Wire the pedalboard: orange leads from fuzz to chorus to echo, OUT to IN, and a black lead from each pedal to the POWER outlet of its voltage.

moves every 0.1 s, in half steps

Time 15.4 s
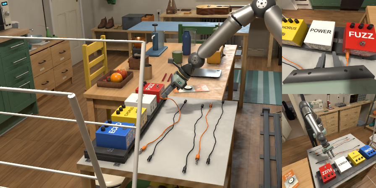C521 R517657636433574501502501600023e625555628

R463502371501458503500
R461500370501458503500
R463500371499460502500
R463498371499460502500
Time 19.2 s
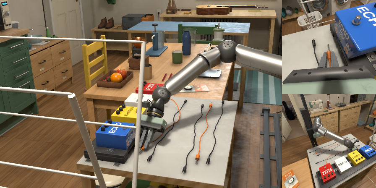C521 R494679554465571439413500549012e590602626

R499448502500516500500
R500426507500522500500
R504420517500532500500
R517438534500542500500
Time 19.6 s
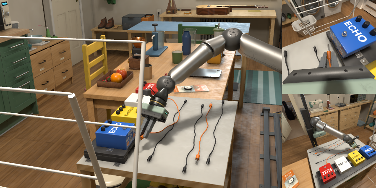C521 R494664556455571446423500564012e595585624

R529466549501548498500
R534486559501550498500
R539494562500552500500
R541498566500552500500
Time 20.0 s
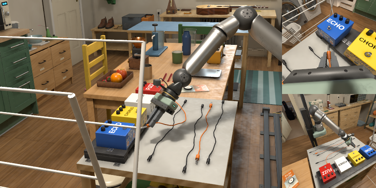C521 R501659566440571463448500586012e604562614

R541498566501552498500
R540498568501552498500
R539498567501552498500
R538502564501552498500
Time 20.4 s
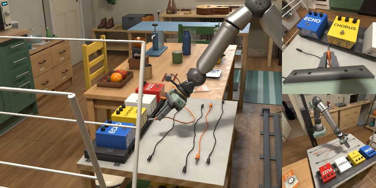C521 R511659583430571493491501600012e610548595

R531508557503548499500
R512522545503542499500
R494536532501534498500
R485540517501524498500
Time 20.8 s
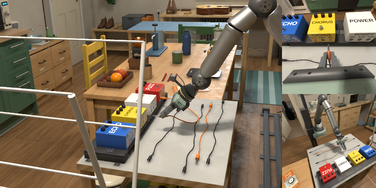C521 R514663593432571516523501597012e607548579

R484530507500514500500
R490518501500506500500
hold
hold
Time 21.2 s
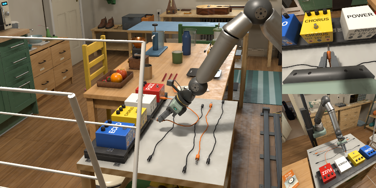C521 R512667594433571520530501596012e603551575

hold
hold
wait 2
R485500505500502500500
R471500508502504501500
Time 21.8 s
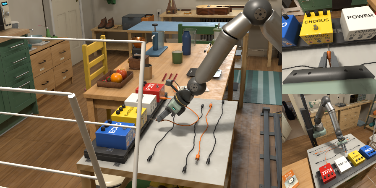C521 R511667595433571521530501595012e603552574

R471500508
R477498507
R481500507
R483500504
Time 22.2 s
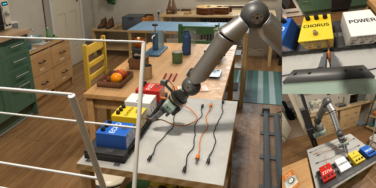C521 R505667597433571522531500595012e600554573

R485500505
R485500505
R481498507
R480500506
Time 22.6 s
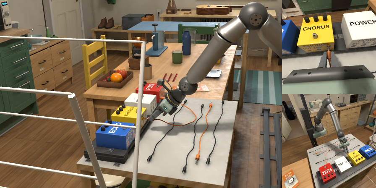C521 R502667597433571522531500595012e599556573

R480500506
R474500507
R471500508
R473500509
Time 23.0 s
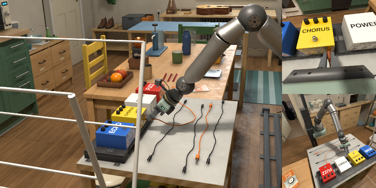C521 R500667598434572522531500595013e597557572

R477500507
hold
hold
R491498504
R499498502
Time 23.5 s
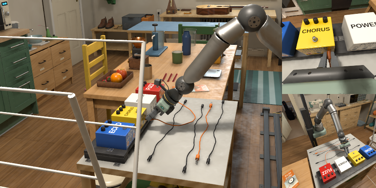C521 R500667598434572521531500595013e597557572

R500498500
R502498501501502503510
hold
hold
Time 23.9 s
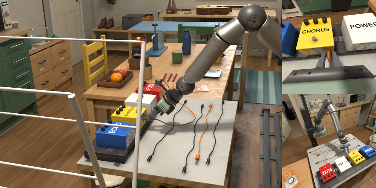C521 R500667598433571522531500595023e597557573

hold
hold
hold
R510478495500494500500
R523456486500488500500
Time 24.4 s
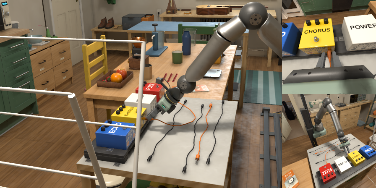C521 R501663597432571520529500596023e599555573

R537454467500474500500
R546470441499460497500
R553482427499452497500
R554494413499448497500
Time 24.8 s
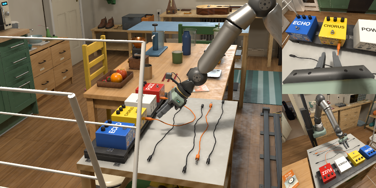C521 R510658586430572503504500600023e610546586

R555500412500446500500
R557500413500444500500
R557502413499444497500
R557502413499444497500
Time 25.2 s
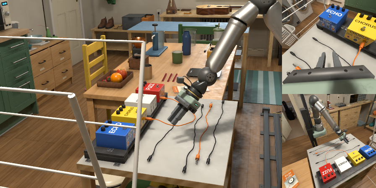C521 R523657567436572475464499593023e616546602

R559502412499444497500
R561500413498444499500
R560500415498446499500
R560502419500446500500
